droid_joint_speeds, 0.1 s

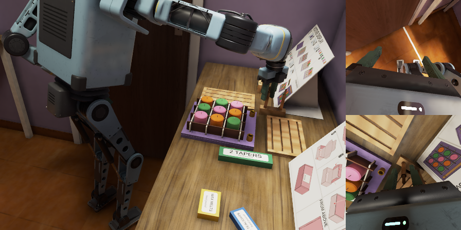R joints 70 80 -75 85 -95 72 -70, 394 -580 883, 0 -1 -100, 97 -26 0, 33. L joints -36 8 -10 109 0 -25 3, 138 196 638, 52 -16 -84, -18 -98 7, 110. Torso joints 491. Base. Camera -601 -1012 1447, 60 57 -55, 70 -71 3

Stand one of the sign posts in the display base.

[0.33, -0.08, -0.63, -0.15, 0.09, -0.25, -0.04, 0.70, 0.00, 0.00, -0.01, -0.06, 0.01, 0.01, 0.00, 0.00, 0.014, 0.000, 0.000, 0.00]
